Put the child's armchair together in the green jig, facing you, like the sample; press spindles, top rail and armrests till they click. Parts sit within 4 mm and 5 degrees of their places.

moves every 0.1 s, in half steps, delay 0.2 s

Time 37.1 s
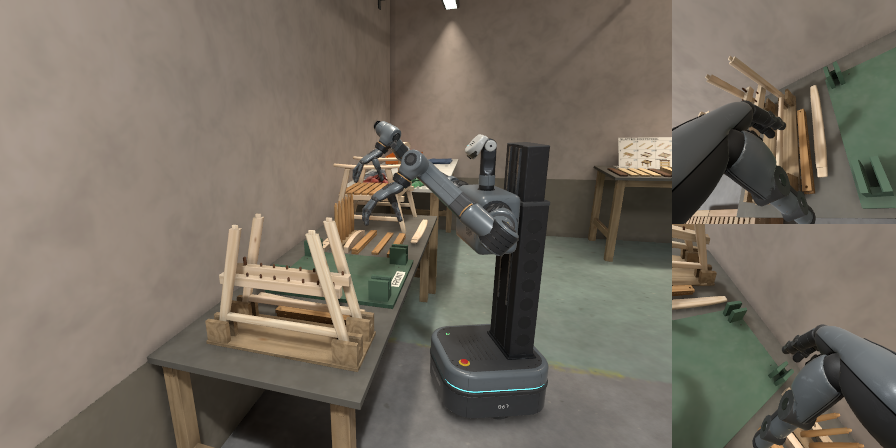C516 R534580694500600499400500497096t517487622i529606624m506607625r482607621e598575763 L537597581501600500600499504096t517513622i529394623m506393625r482393621e620601536

hold
R498508499495502496500
R497520497489504491500
R497534495482506487500
R498544493477508483500
R501550493474508481500
R501550493473510480500
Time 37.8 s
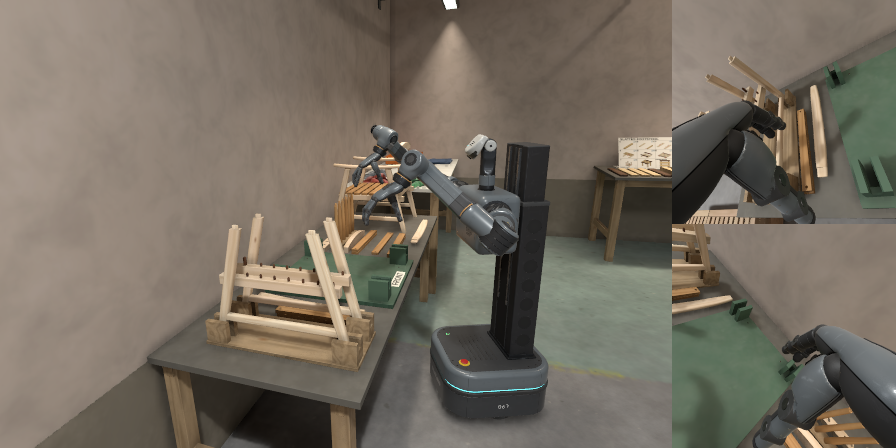C516 R533586693507599489400507500096t517487622i529606624m506607625r482607621e598577764 L537597581501600500600499504096t517513622i529394623m506393625r482393621e620601536

R502548491473512477500
R502546491471512475500
R504544493473512477500
R504540493473514477500
R505536491473516477500
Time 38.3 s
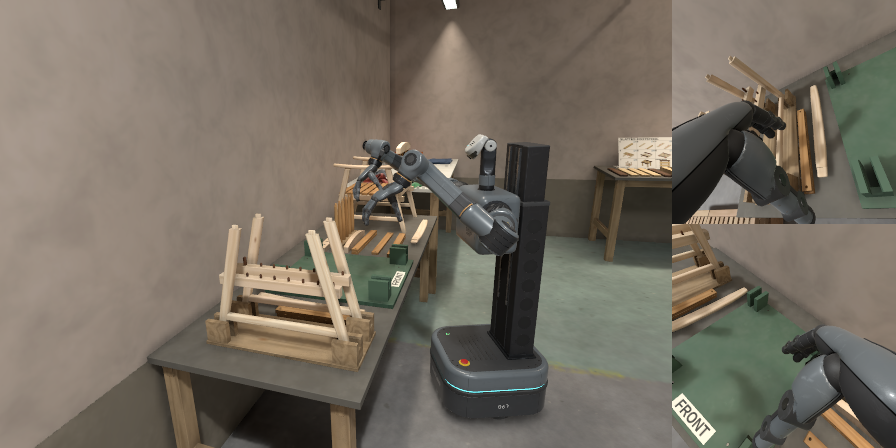C516 R534599690525590463404529505096t517487622i529606623m506607625r482607621e599585768 L537597581501600500600499504096t517513622i529394623m506393625r482393621e620601536

R504532493474516478500
R505530494473514480500
R505528494471514478500
R504524493474516478500
R502520491474516478500
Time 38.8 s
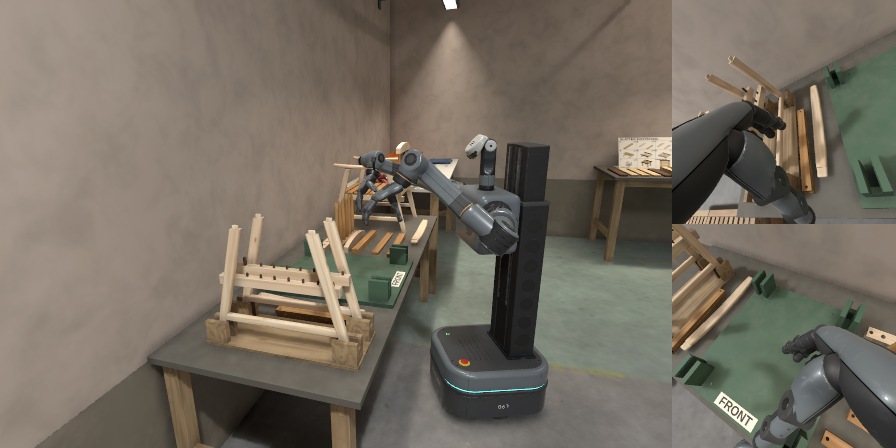C516 R536607687534571438413549508096t517487622i529606623m506607625r482607621e602592772 L537597581501600500600499504096t517513622i529394623m506393625r482393621e620601536

R502518491474516478500
R502516494474518478500
R501512496473518480500
R500510494473518480500e521508512
R497508495474518478500e519506511
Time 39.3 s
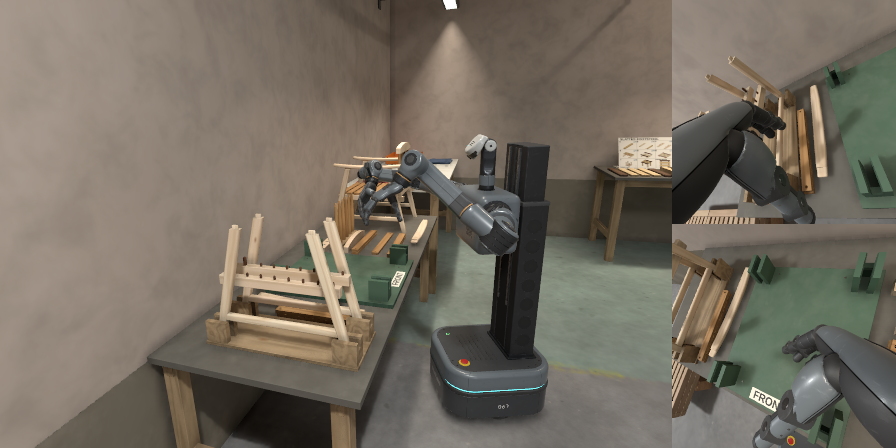C516 R536611684535545418427568506096t517487622i529606623m506607625r482607621e606598775 L537597581501600500600499504096t517513622i529394623m506393625r482393621e620601536

R495504496476518479500e515514510
R497502497474518481500
R496500499473518480500
R493498499473520480500
R490496499474520481500
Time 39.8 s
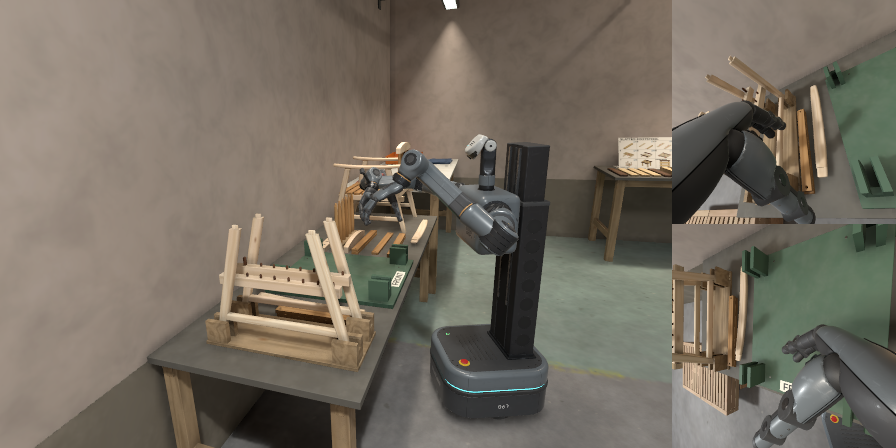C516 R535612683525517405441581499096t517487622i529606623m506607625r482607621e610601778 L537597581501600500600499504096t517513622i529394623m506393625r482393621e620601536

R490494502473520482500
R489492504473520482500
R488490505473520482500
R488490505474520481500
R487488510474520481500
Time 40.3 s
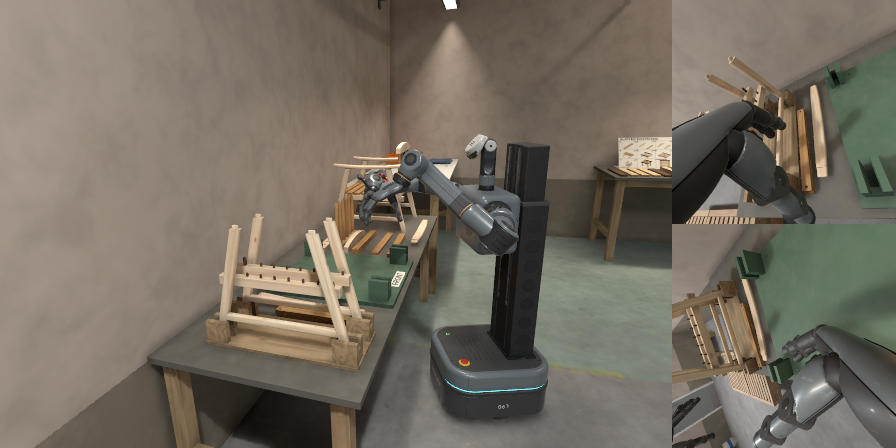C516 R532609683507490401455589487096t517487622i529606623m506607625r482607621e615604781 L537597581501600500600499504096t517513622i529394623m506393625r482393621e620602536

R485486511473520482500
R483486514473520482500
R481486516473520482500
R482486519473522482500e520500507
R482484519473522482500e518502507
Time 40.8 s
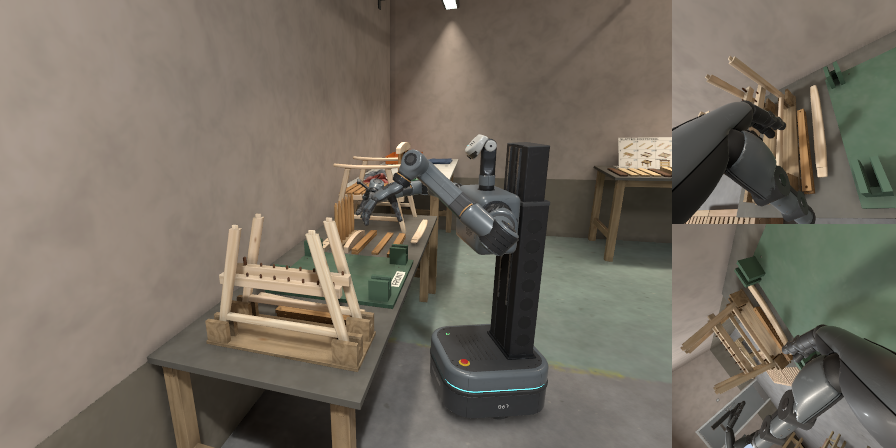C516 R527605686485466407467590472096t517487622i529606623m506607625r482607621e619607782 L537597581501600500600499504096t517513622i529394623m506393625r482393621e620602536

R482486521476522482500e515510507
R481486526474522481500e516512506
R480486527473522482500
R481486529475520484500
R481488531475522484500
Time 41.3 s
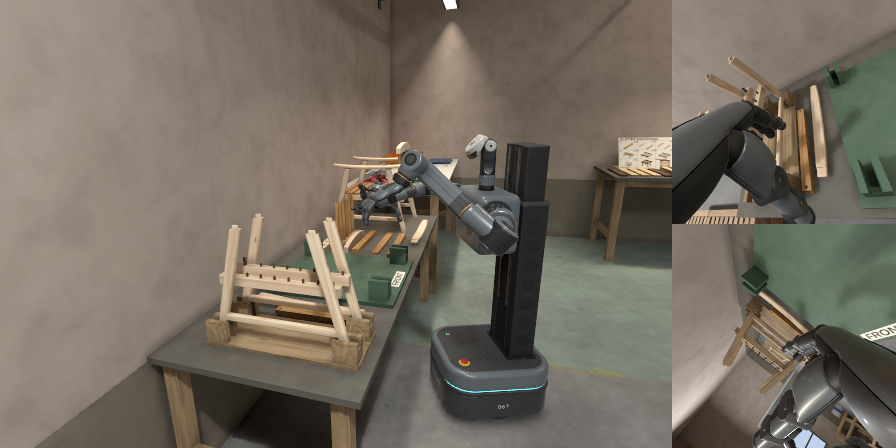C516 R520601693460450423475587457096t517487622i529606623m506607625r482607621e624609784 L537597581501600500600499504096t517513622i529394623m506393625r482393621e620602536

R481488531474522481500
R482490534474522481500
R483492535474522481500
R483494538474522481500
R483494538476520482500
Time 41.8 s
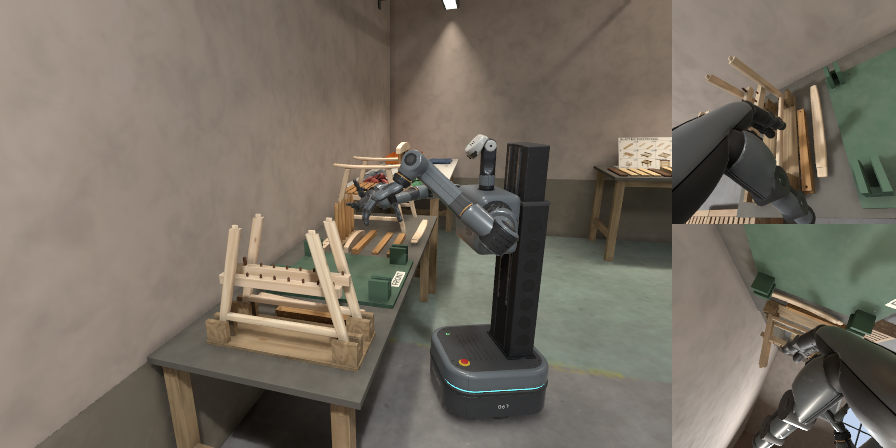C516 R515598703437443447478578442096t517487622i529606623m506607625r482607621e628613785 L537597581501600500600499504096t517513622i529394623m506393625r482393621e620601536

R486496538476520482500
R488498539474522481500
R489502541474522481500
R489502541474520481500
R492504540476520479500
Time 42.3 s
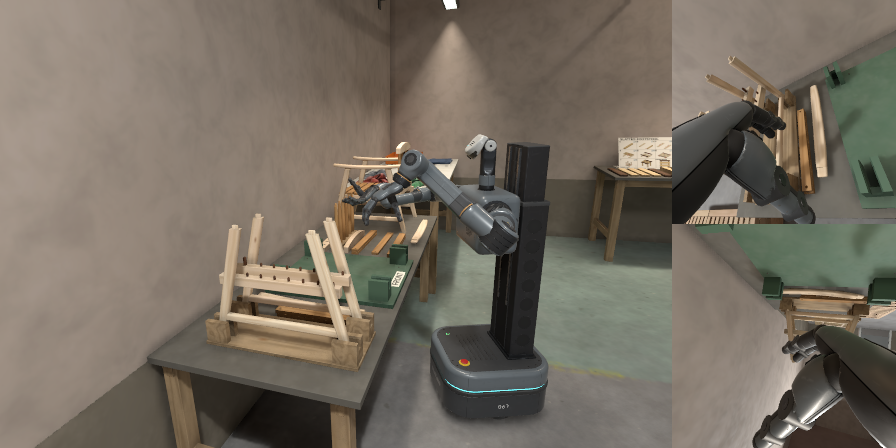C516 R510597715419446475478567429096t517487622i529606623m506607625r482607621e632618785 L537597581501600500600499504096t517513622i529394623m506393625r482393621e620601536

R495506540476520479500
R496508539476520479500
R495510540474520478500
R498512540474520478500
R502512538476518479500
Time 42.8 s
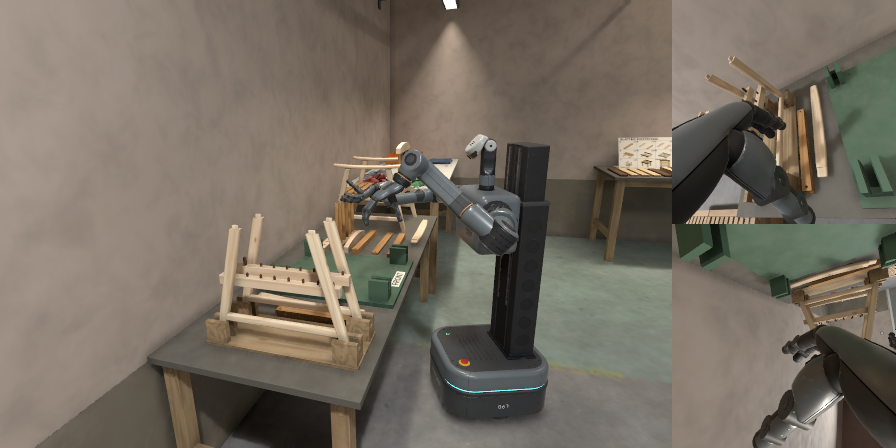C516 R508599727408461502475553419096t517487622i529606623m506607625r482607621e635620785 L537597581501600500600499504096t517513622i529394623m506393625r482393621e620601536

R504514535477518478500
R506516534475518477500e507494501
R503512524480514483500e507504501
hold
R500500503
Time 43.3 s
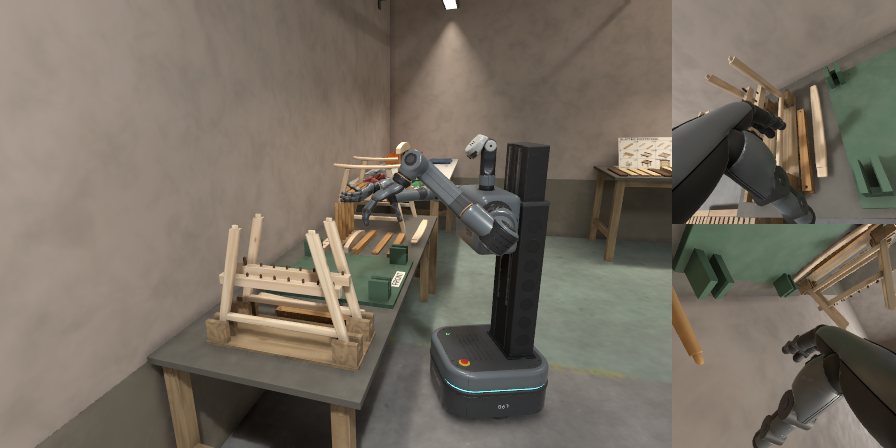C516 R509604737405483525470539413096t517487622i529606623m506607625r482607621e638618786 L537597581501600500600499504096t517513622i529394623m506393625r482393621e620601536

hold
hold
R504504508494504495500
R507512519483512486500
R511518527477516478500
R514520527474516475500
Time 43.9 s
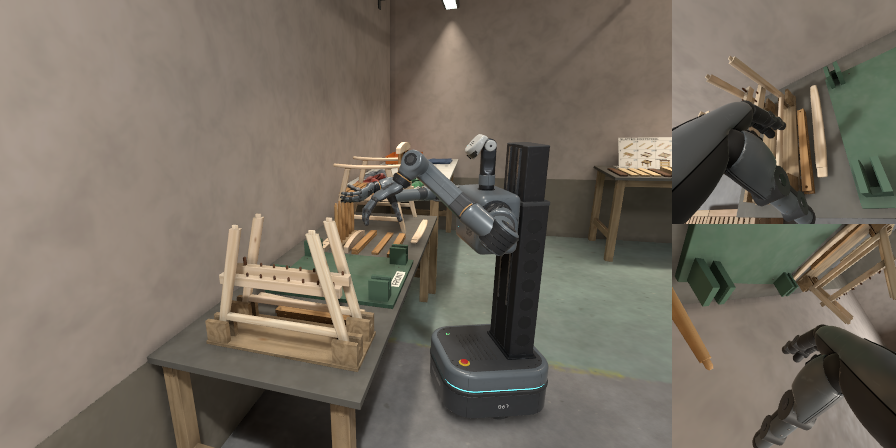C516 R509605740405488529468536412096t517487622i529606623m506607625r482607621e639618786 L537597581501600500600499504096t517513622i529394623m506393625r482393621e620601536

R516520524474516475500
R516520521474516475500
R519520518475516477500
R523518517475516477500
R524518515474514475500
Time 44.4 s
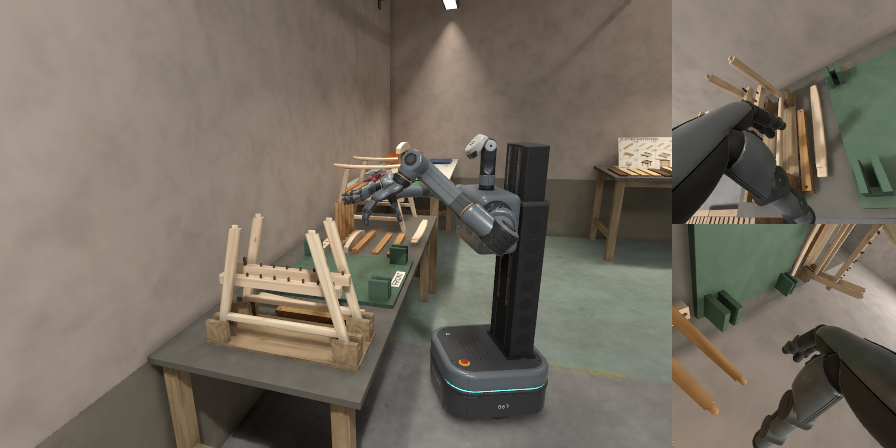C516 R514612747411518543461522410096t517487622i529606623m506607625r482607621e642615787 L537597581501600500600499504096t517513622i529394623m506393625r482393621e620601536

R525518511474514475500
R526518509474514475500
R529516506474514475500
R531514503474512475500
R533514499474512475500
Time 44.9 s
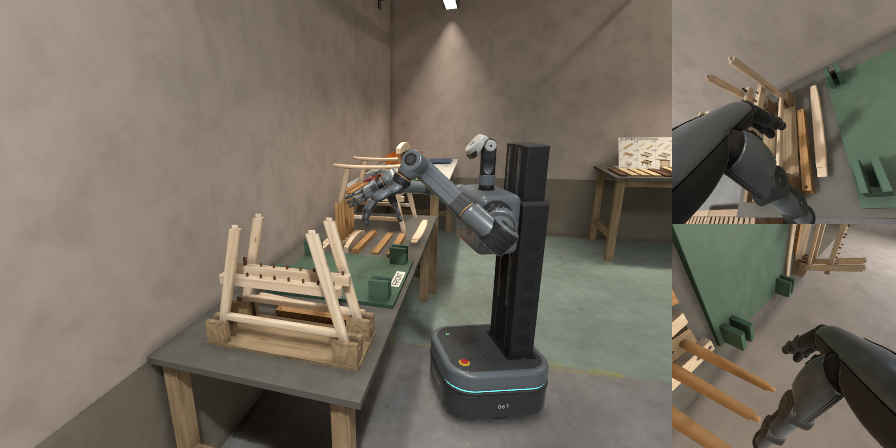C516 R521618750425547546453510412096t517487622i529606623m506607625r482607621e644614787 L537597581501600500600499504096t517513622i529394623m506393625r482393621e620601536

R534512497474512475500
R535510496475512474500
R538506493474512472500
R540504490475512474500
R543502486475510474500
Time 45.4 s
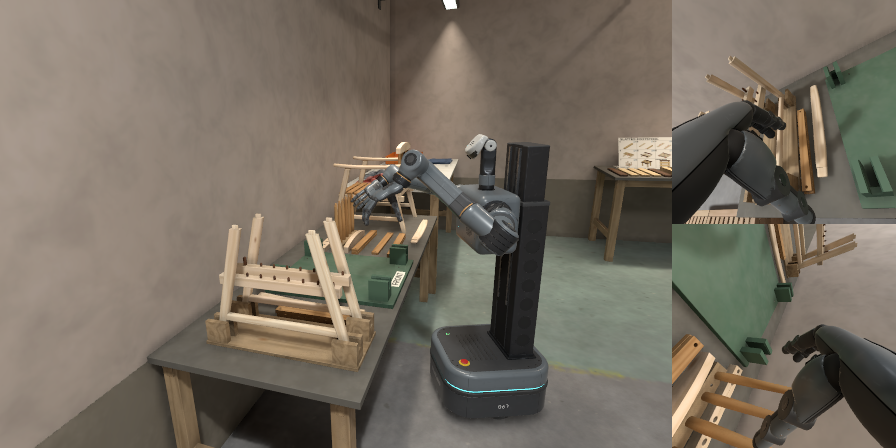C516 R531622749444574538444501417096t517487622i529606623m506607625r482607621e645616787 L537597581501600500600499504096t517513622i529394623m506393625r482393621e620601536

R544500485474508472500
R547498482475508471500
R548496480476508472500
R552492479476508472500
R553488477476506469500
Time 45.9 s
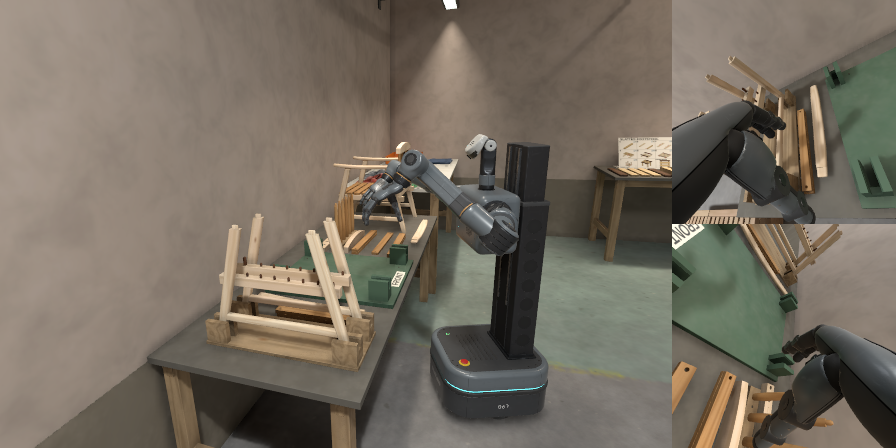C516 R544623744468592522437497423096t517487622i529606623m506607625r482607621e646617786 L537597581501600500600499504096t517513622i529394623m506393625r482393621e620601536

R555486476479506469500
R553486477482504472500
R545488481484502476500
R536488486487502481500
R522492492493502489500
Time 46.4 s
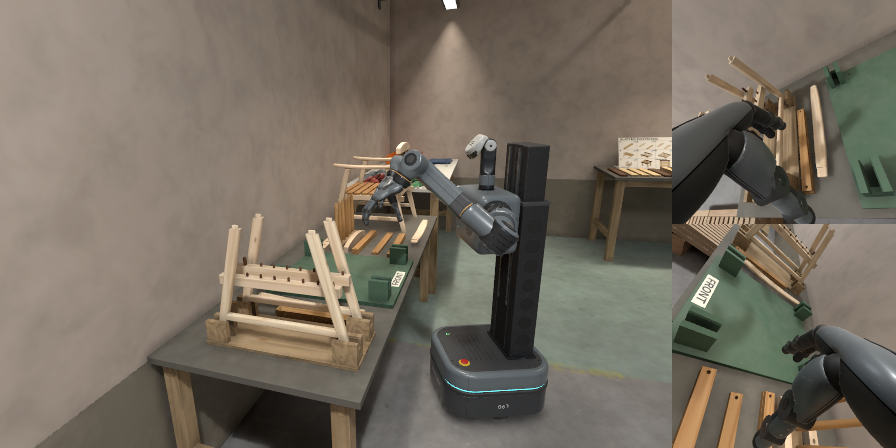C516 R560620737494600504432499427096t517487622i529606623m506607625r482607621e645619786 L537597581501600500600499504096t517513622i529394623m506393625r482393621e620601536

hold
R501500498
hold
hold
R500496500e504488501 L500496500
R500488500e504484501 L500488500e500490500
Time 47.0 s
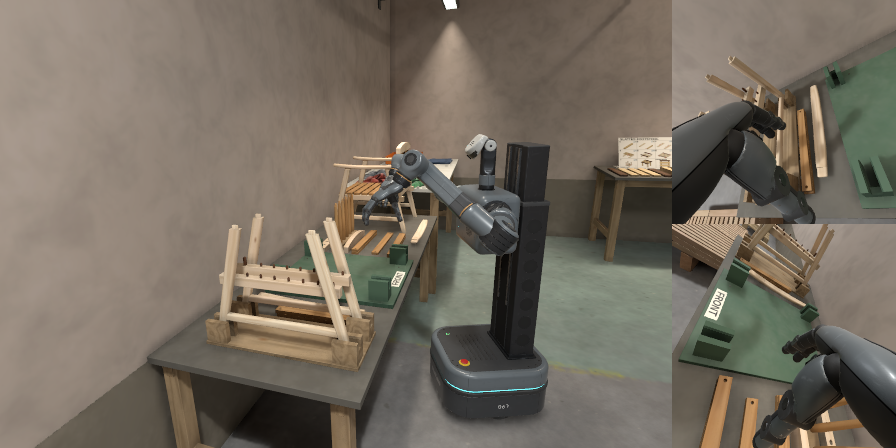C516 R564618735500600500431500427096t517487622i529606623m506607625r482607621e645619786 L537597581501600500600499504096t517513622i529394623m506393625r482393621e620601536

R500478500e500478500 L500478500e500480500
R500470500e500470500 L500470500e500470500
R500460500e500460500 L500460500e500462500
R500450500e497454500 L501450498e499454502
R500448500e497454500 L502448501e496454502
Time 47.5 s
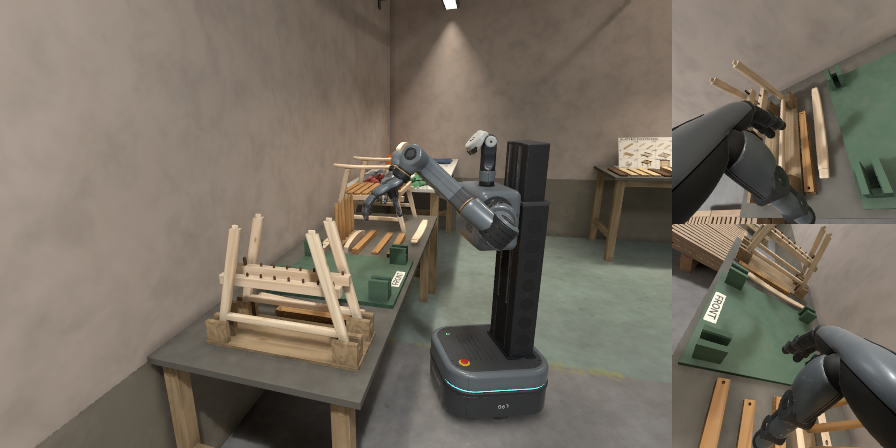C516 R564613735500600500431500427096t517487622i529606623m506607625r482607621e646614786 L537592581501600500600499504096t517513622i529394623m506393625r482393621e620597536

R500452500e499454502 L500452500e497456500
R500460500e500460500 L500460500e500460500
R500462500e500462500 L500462500e500462500
R500460500e500460500 L500460500e500460500
R500460500e500460500 L500460500e500460500
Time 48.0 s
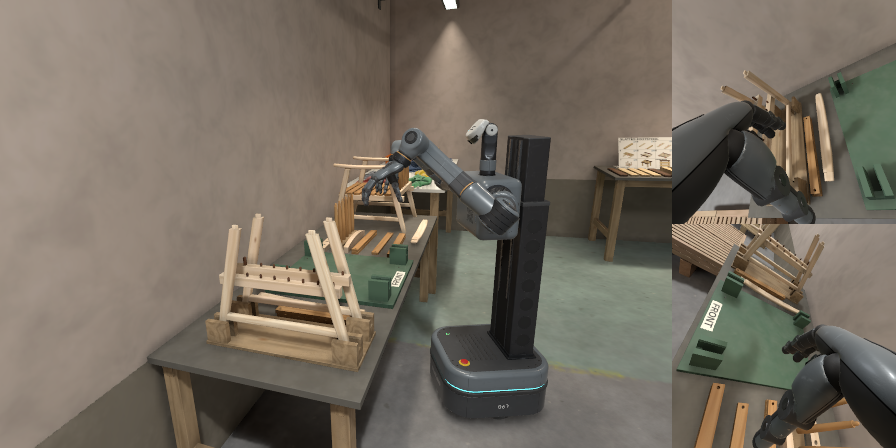C516 R564600735500600500431500427096t517487622i529606623m506607625r482607621e645602787 L537579581501600500600499504096t517513622i529394623m506393625r482393621e619585537

R502462501e500462500 L500462500e501462498
R500464500e500464500 L500464500e500464500
R500464500e500464500 L500464500e500464500
R500464500e500462500 L500464500e500464500
R500464500e500464500 L500464500e500464500
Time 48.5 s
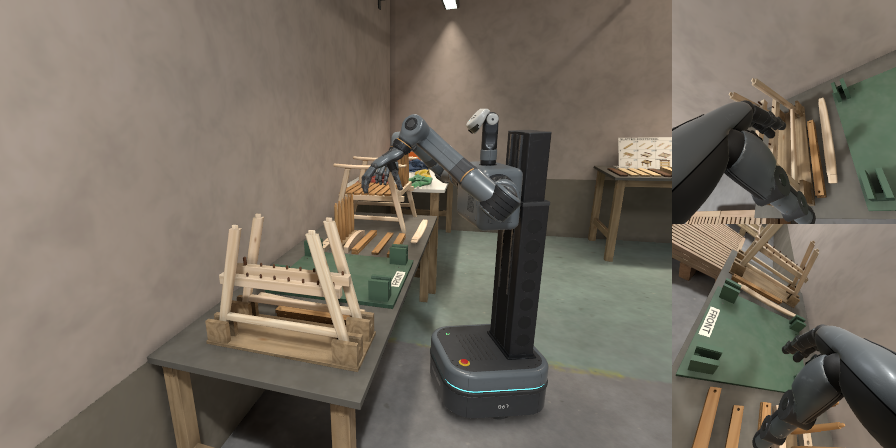C516 R564590735500600500431500427096t517487622i529606623m506607625r482607621e645591787 L537569581501600500600499504096t517513622i529394623m506393625r482393621e619575537

R500464500e500466500 L501464498e500464500
R500462500e500462500 L500462500e500462500
R501462498e500462500 L500462500e500462500
R500462500e500462500 L500462500e500462500
R500462500e500462500 L500462500e500462500
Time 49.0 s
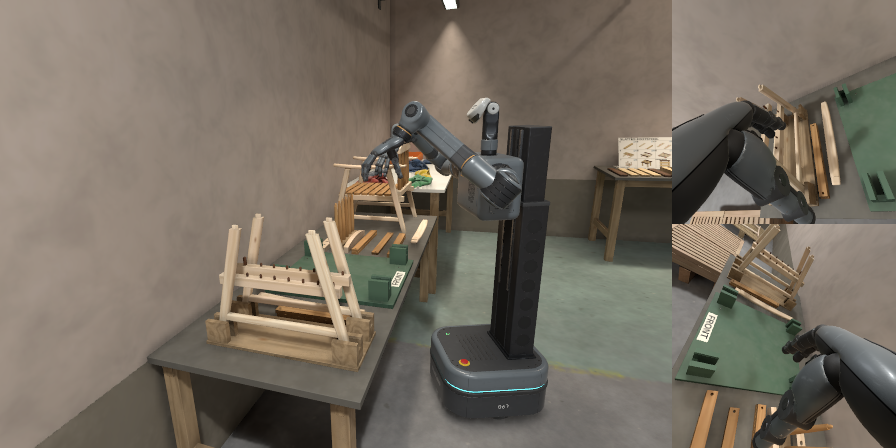C516 R564579735500600500431500427096t517487622i529606623m506607625r482607621e645581787 L537558581501600500600499504096t517513622i529394623m506393625r482393621e619565537

R500462500e500462500 L502462501e500462500
R500464500e500464500 L502464501e501462498
R500464500e503462500 L500464500e503462500
R500468500e503466500 L498468499e504464498
R500476500e504472498 L501476498e505470497
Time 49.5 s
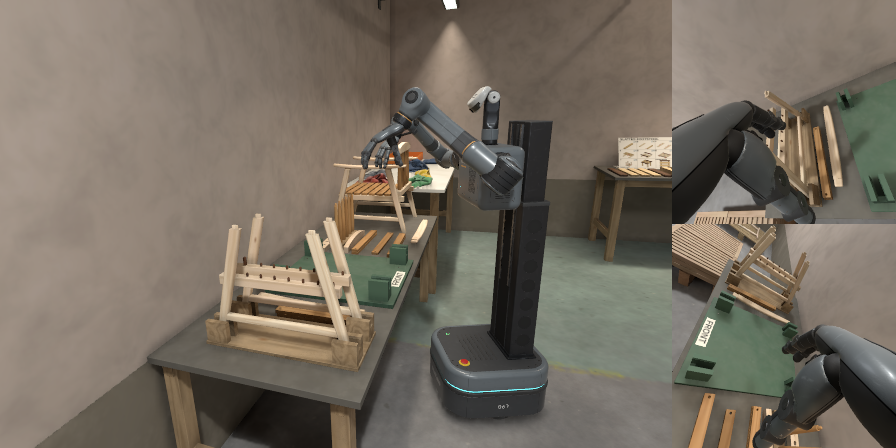C516 R564569735500600500431500427096t517487622i529606623m506607625r482607621e645571787 L537548582501600500600499504096t517513622i529394623m506393625r482393621e619555537

R500488500e503486500 L501488498e505484497
Re500496500
hold
R500498500
hold
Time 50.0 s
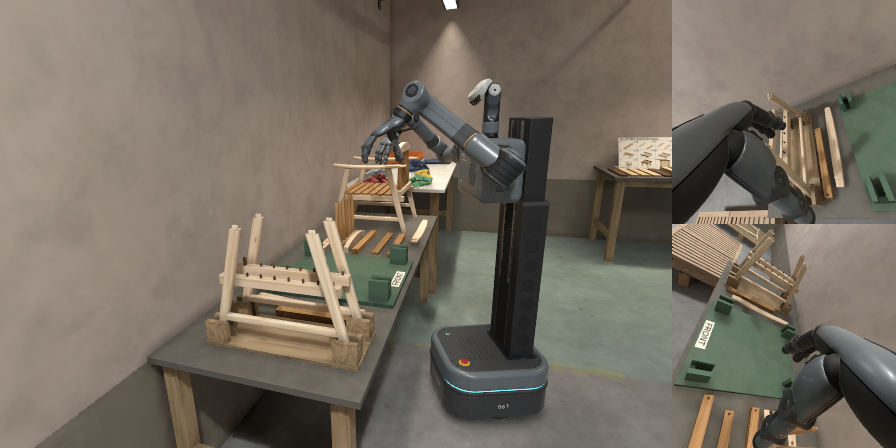C516 R564565735500600500431500427096t517487622i529606623m506607625r482607621e646566786 L537544581501600500600499504096t517513622i529394623m506393625r482393621e620548536

hold
B500500503
B500500512
B500500526
B500500540
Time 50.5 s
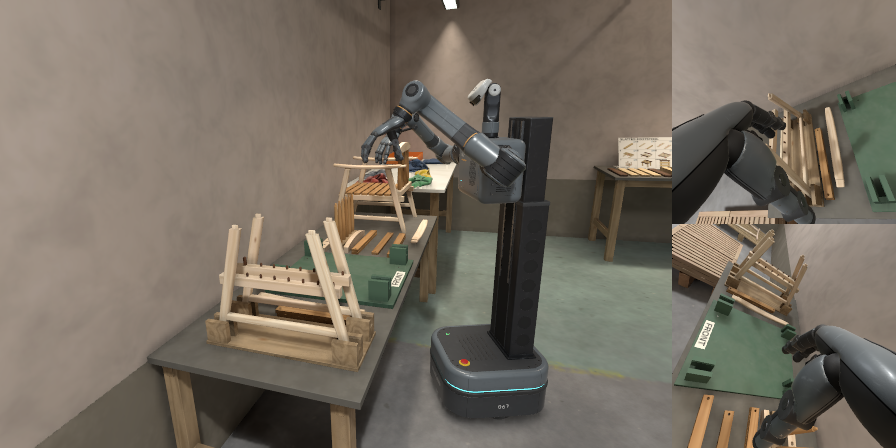C516 R563565735500600500432500427096t517487622i529606623m506607625r482607621e646566786 L537544581501600500600499504096t517513622i529394623m506393625r482393621e620548536

R498498496500498500500 L501500496 B500500550
B500500559
L503500497 B500500566
R501500498 B500500572
B500500576
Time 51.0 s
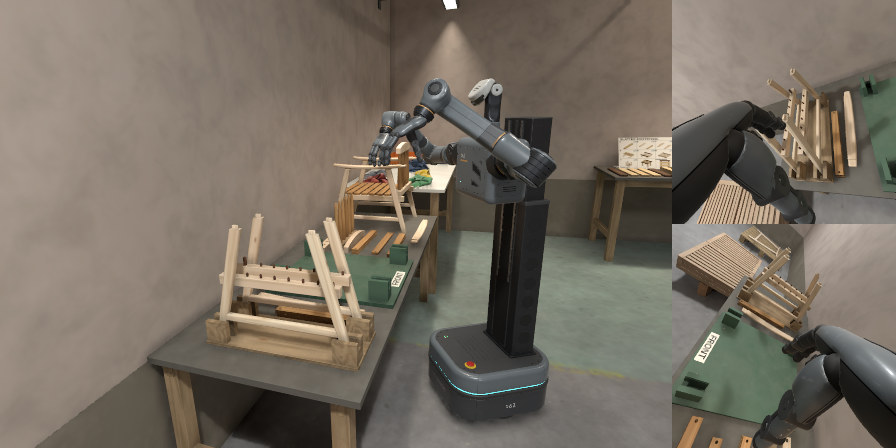C516 R552565716500600500446500416096t517487622i529606623m506607625r482607621e627565782 L553544560501600500598499521096t517513622i529394623m506393625r482393621e639548531

B500500578
B500500578
B500500575
B500500571
B500500564
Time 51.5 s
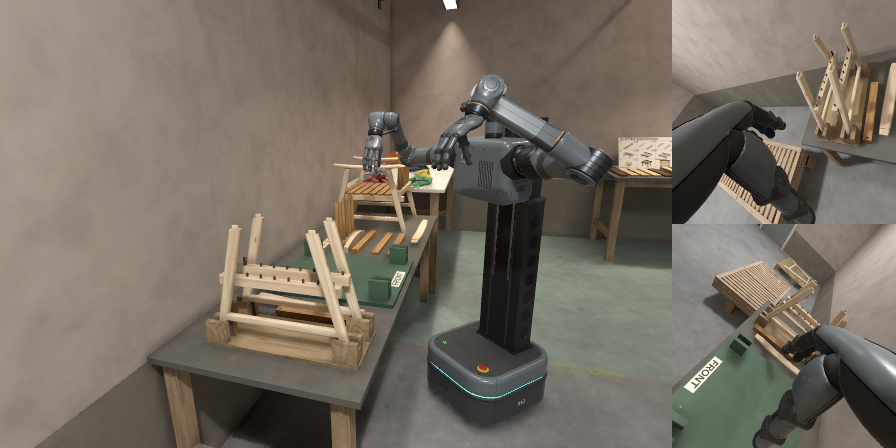C516 R541565681500600500472500404096t517487622i529606623m506607625r482607621e594565766 L586544531501600501588499548096t517513622i529394623m506393625r482393621e676548528

B500500555
B500500545
L497498503 B500500535
R497500503 B500500523
B500500510
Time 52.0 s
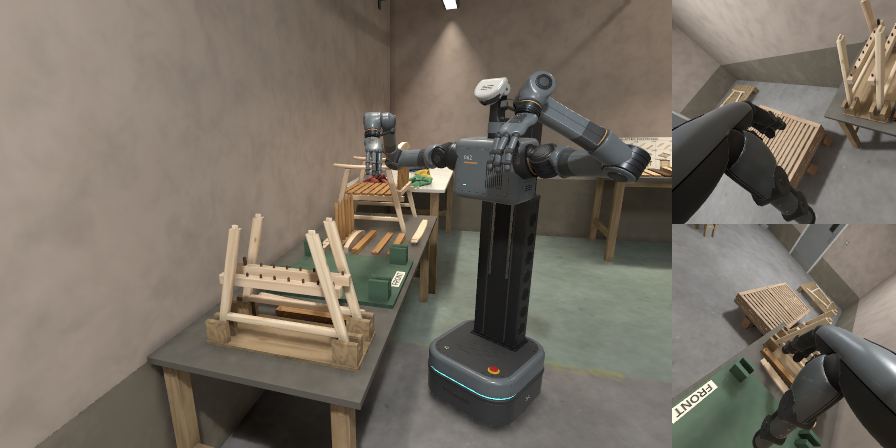C516 R539565654500600500493500400096t517487622i529606623m506607625r482607621e572565747 L615544517500600501576499565096t517513622i529394623m506393625r482393621e706548534

R499500504 L496500502 B507500507
B521500514
L495502496 B536501526
R492504488 L495508488 B547502535
B550502537
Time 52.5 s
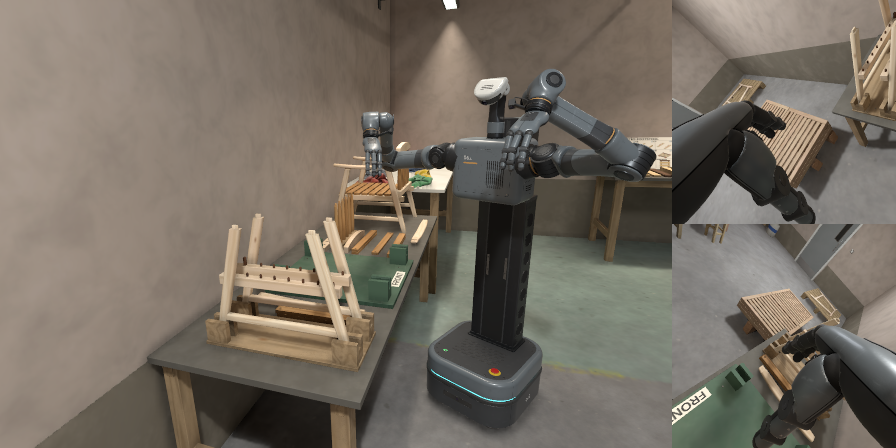C516 R536565645500600499498499400096t517487622i529606623m506607625r482607621e564566738 L619543513500600500572500569096t517513622i529394623m506393625r482393621e710548533

B547501532
B535501523
B518500513
L504492511
hold
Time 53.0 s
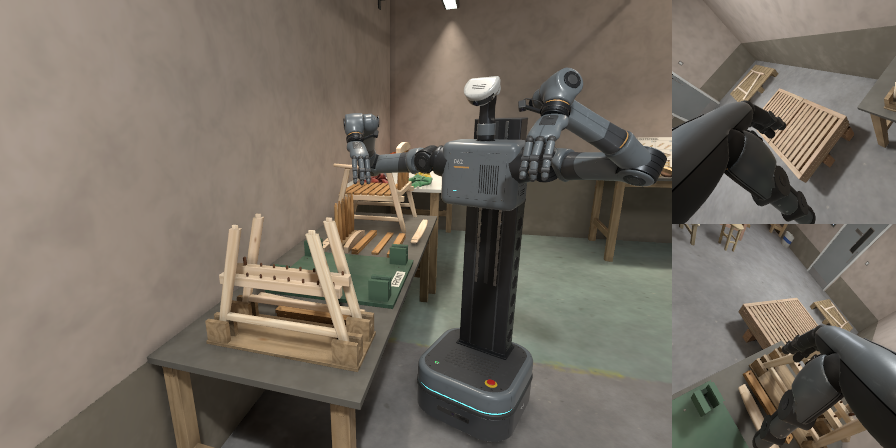C516 R521566610501600501510501400096t517487622i529606623m506607625r482607621e539565708 L619545488501600501564499577096t517513622i529394623m506393625r482393621e708548523

hold
hold
hold
hold
hold
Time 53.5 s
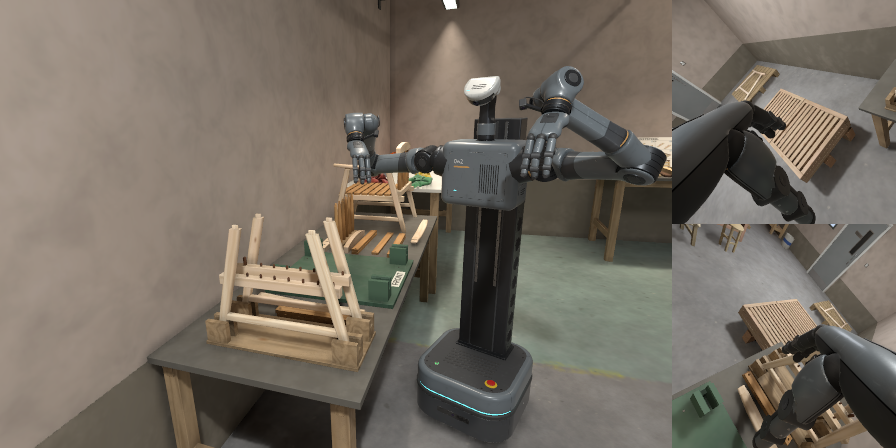C516 R522565612500600500510500400096t517487622i529606623m506607625r482607621e538566707 L619544490500600501564499577096t517513622i529394623m506393625r482393621e708548522

R500502506
R490518512500502500500t500506502i499494501m500494500r501494500
R478536520t500511502i499489501m500488500r501488500
R465556528500504500500t500511501i499489501m500488500r501488500
R458570535500506500500t500512500i499488500m500488500r501489500
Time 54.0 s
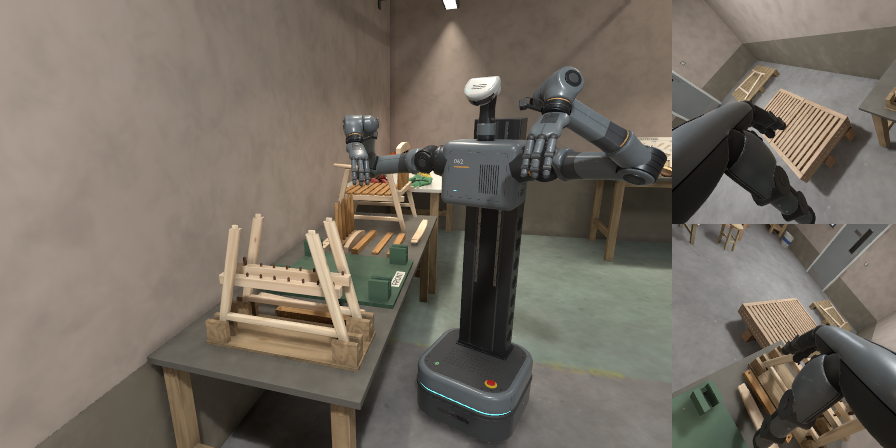C516 R520568613500600500509500400096t517490623i529602624m506604625r482604621e539567707 L620544490500600501564499577096t517513622i529394623m506393625r482393621e708548522

R451582530500508500500t500510500i499488500m500488500r501488500
R445588522500510500500t500511500i499489500m500489500r501489500
R441588508500512500500t500513500i500494500m500496500r501493500e521516512
R441588492502514501500t500501500i500499500m500499500r500499500
R440586475502514501500t500502500i500498500m500499500r500499500
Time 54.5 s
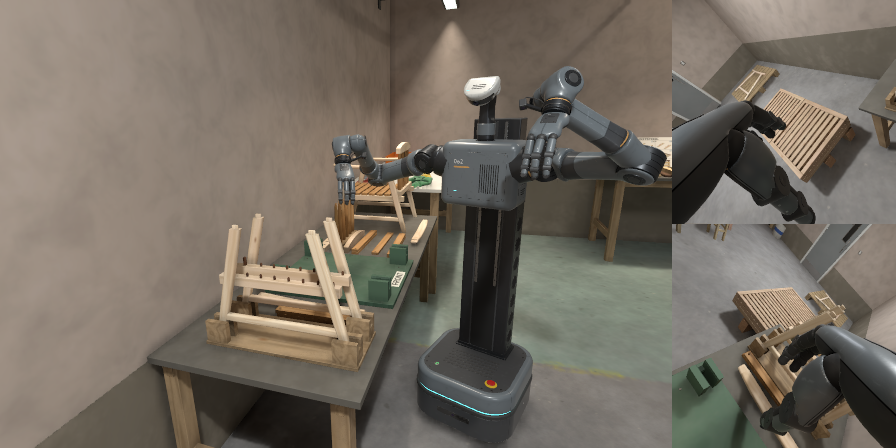C516 R508589620501600500502499400060t517508624i527584625m506585625r484585621e547579712 L620544490500600501564499577096t517513622i529394623m506393625r482393621e708548522

R440578460500516500500t501517498i499488499m500492499
R440568441499516502500t500501500i500499500m500498500
R441556427499516502500m500499500
R443542418499516502500
R444532411499516502500m500501500
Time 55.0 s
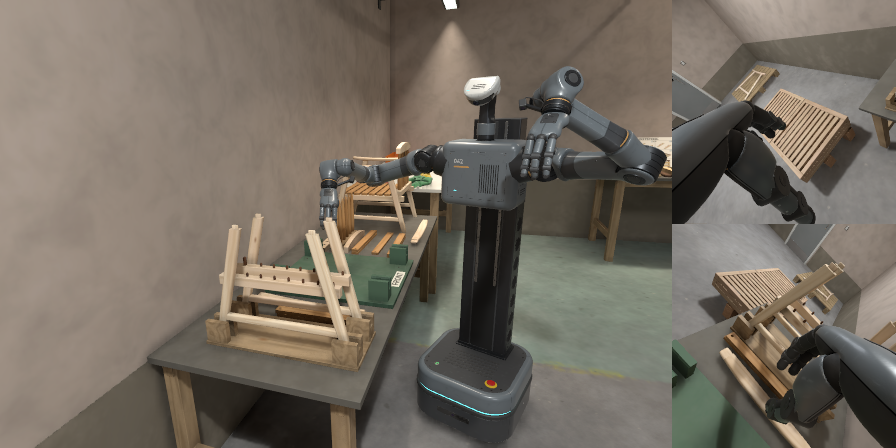C516 R492611611502600501488501401045t517518624i526578625m506581624r484583621e543579708 L620544490500600500563499577096t517513622i529394623m506393625r482393621e708548522

R447520405499514502500e454520414
R449508402497514500500e459524405
R449500399497512500500
R449494399499510502500
R450490398499510502500
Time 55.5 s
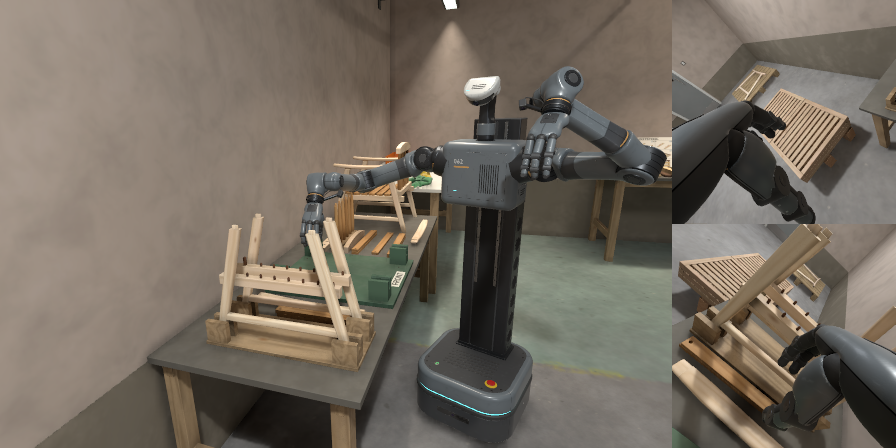C516 R478618586502600501475502403054t517511624i527582625m506583624r484583621e530581687 L620544490500600500563499577096t517513622i529394623m506393625r482393621e708548522

R452488399497510503500
R453490400497508503500
R457492406499506502500
R463496419
R470498436
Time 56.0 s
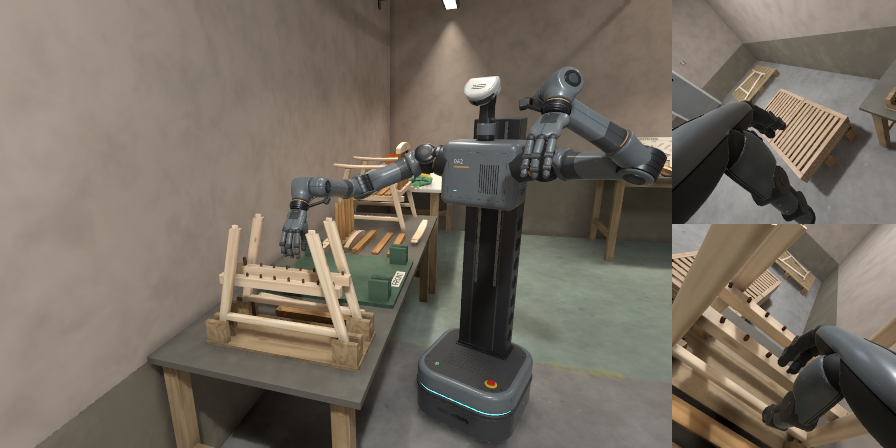C516 R465617560502600501468502405054t517511624i527582625m506583624r484583621e523581657 L620544490500600500563499577096t517513622i529394623m506393625r482393621e708548522

R481498463
hold
hold
hold
hold
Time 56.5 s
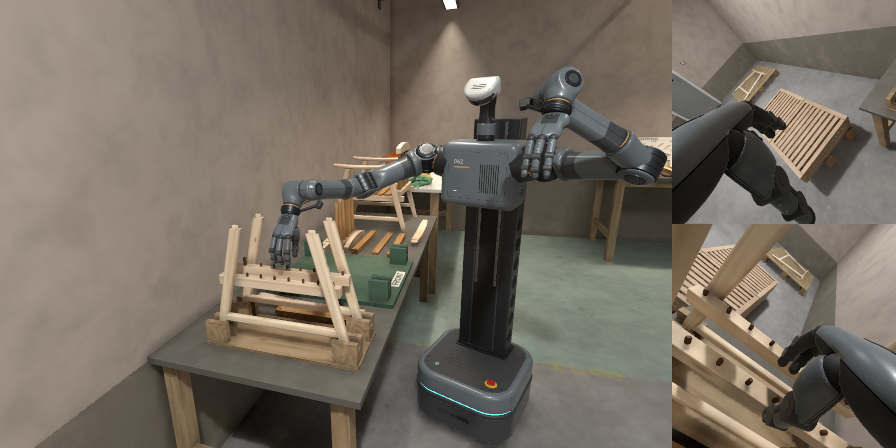C516 R459617549501600501468501405054t517511624i527582625m506583624r484583621e524576638 L620544490500600501563499577096t517513622i529394623m506393625r482393621e708548522

hold
hold
R498498499
hold
hold
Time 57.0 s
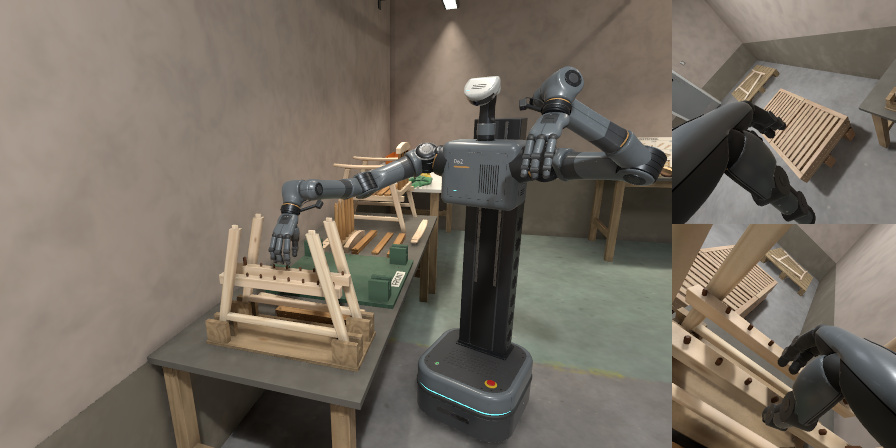C516 R459617549501600501467501405054t517511624i527582625m506583624r484583621e524576638 L620544490500600501564499577096t517513622i529394623m506393625r482393621e708548522

hold
R500520503500502500500
R502540504
R500554503501502498500
R499556502
R500554500
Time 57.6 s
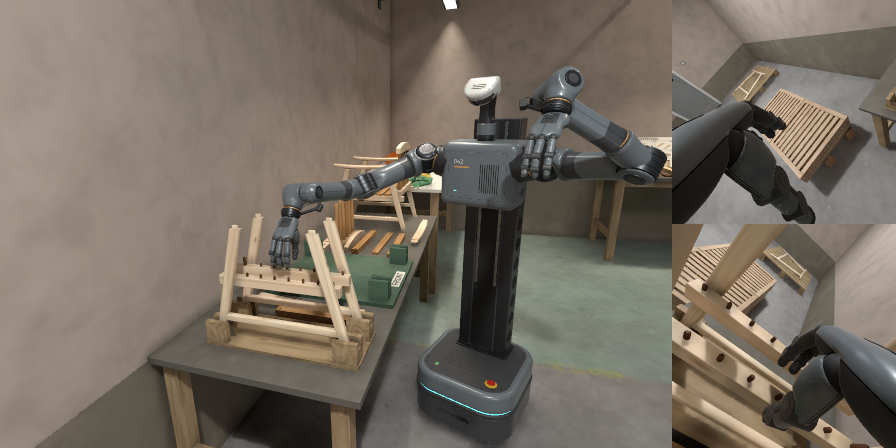C516 R459621549501600501467501406054t517511624i527582625m506583624r484583621e525578638 L620544490500600501564499577096t517513622i529394623m506393625r482393621e708548522

R500544500
R502526501
hold
hold
R500498500
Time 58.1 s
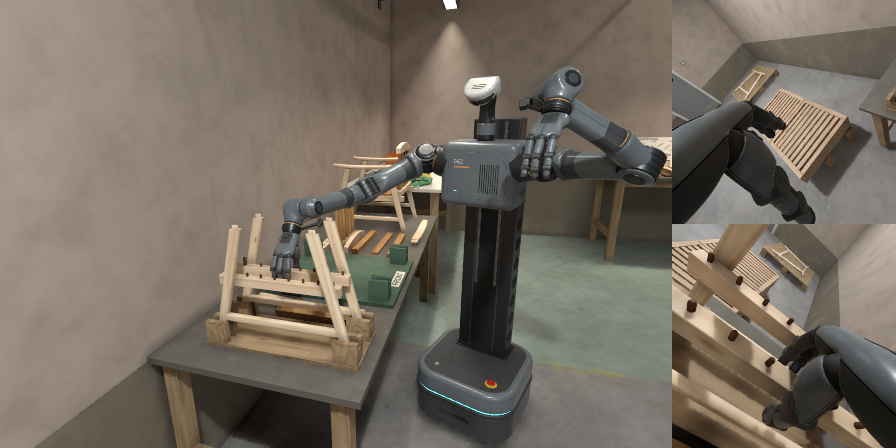C516 R459633549502600501466502406054t517511624i527582625m506583624r484583621e527582636 L620544490500600501563499577096t517513622i529394623m506393625r482393621e708548522

Rt500503500i500497500m500497500r500497500
Rt500505500i500495500m500495500r500495500
hold
Rt500504500i500495500m500495500r500495500
Rt500504500i500495500m500495500r500495500
Rt500504500i500495500m500495500r500495500
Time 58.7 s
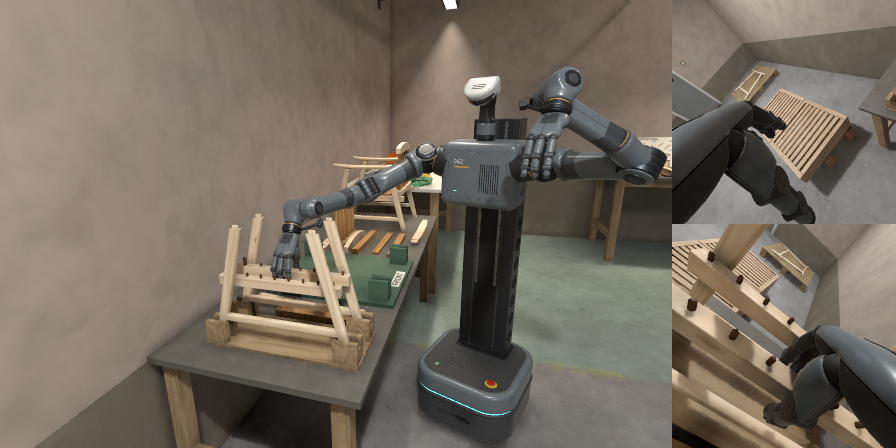C516 R459633549501600501466502406047t517515624i526578625m506579624r485579621e527582636 L620544490500600501563499577096t517513622i529394623m506393625r482393621e708548522

Rt500504500i499495500m500495500r500495500
Rt500504500i499495500m500495500r500495500
Rt500505500i499495500m500495500r500495500
Rt500505500i499494500m500495500r500495500
Rt500505500i499494500m500495500r500495500
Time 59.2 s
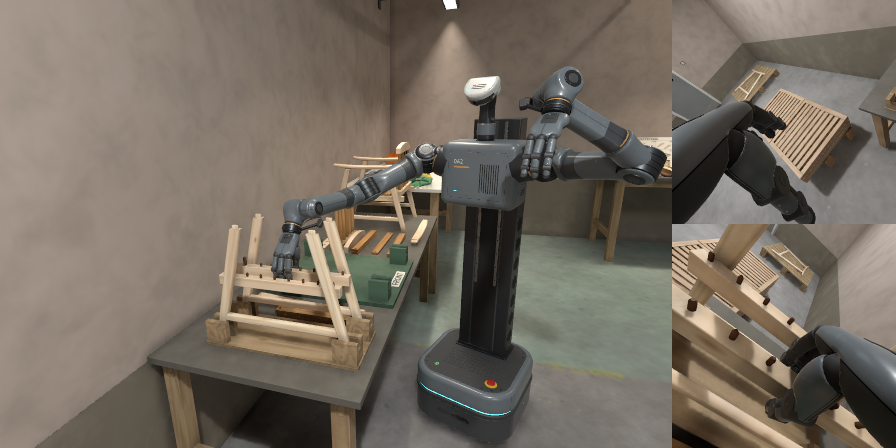C516 R459633549501600501466502406034t517520624i526571625m506571624r485572621e527582636 L620544490500600501563499577096t517513622i529394623m506393625r482393621e708548522

Rt500505500i499494500m500495500r500495500
Rt500505500i500499500m500495500r500495500
Rt500502499i500498499m500499500r501493500
Rt502520494i499488496m500496498r500497499
Rt504537484i498478491m500491495r500494498
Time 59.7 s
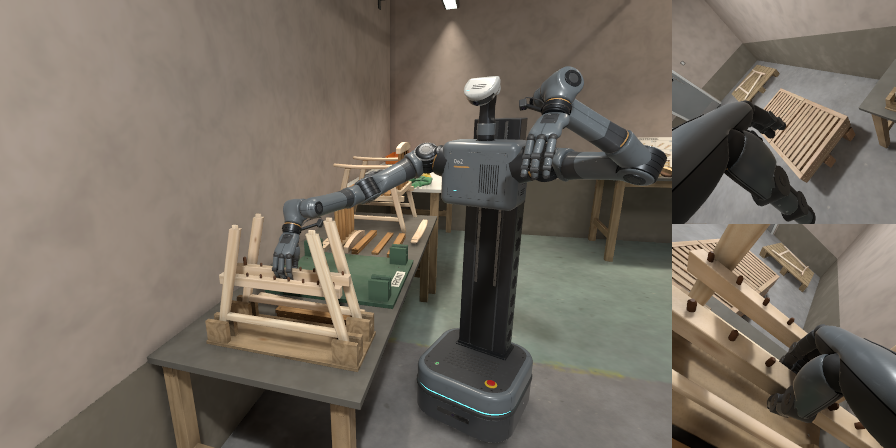C516 R459633549501600501466501406023t517525624i525565625m506565625r486564622e527582636 L620544490500600501563499577096t517513622i529394623m506393625r482393621e708548522

R500496500t506548475i498473488m500487494r501491497
R500476500t506546476i498473488r501492497
R500452500t507546476i498472488m500486495
R500420500r501492497
R503398500m500486494
R503398500t507546475
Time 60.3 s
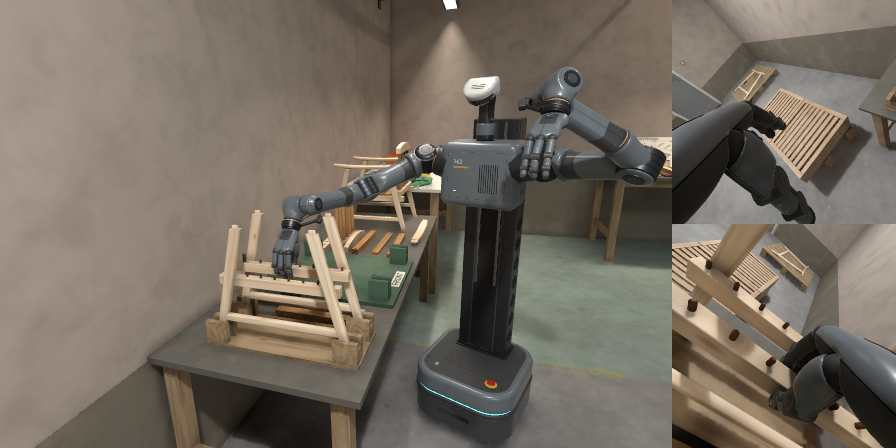C516 R459628550502600501466502406019t516528623i525563625m506564624r486564621e526581637 L619544489501600501564499577096t517513622i529394623m506393625r482393621e708548522

R502412501
R503436505
R507454514
R512468529e492496543
R518478550
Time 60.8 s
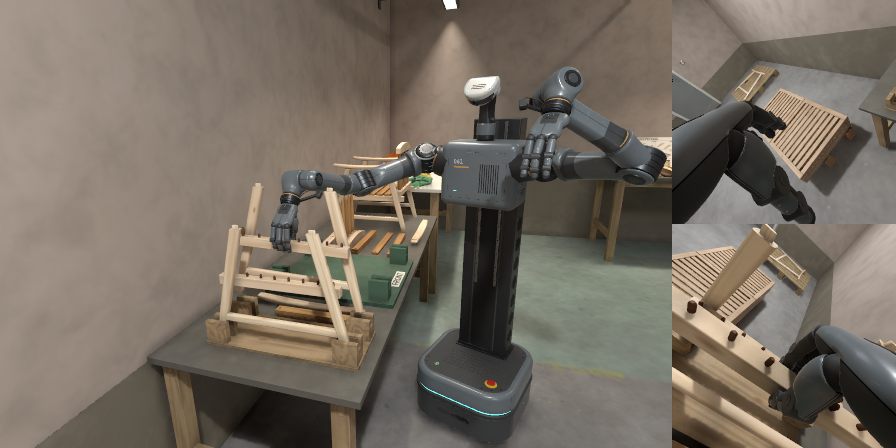C516 R459608550501600501466501406019t517527624i525563625m506563624r486563621e523574639 L619544489500600501564499577096t517513622i529394623m506393625r482393621e708548522

R526482569500500500500
R532482582
R536484593502500501500
R538484600
R538484603
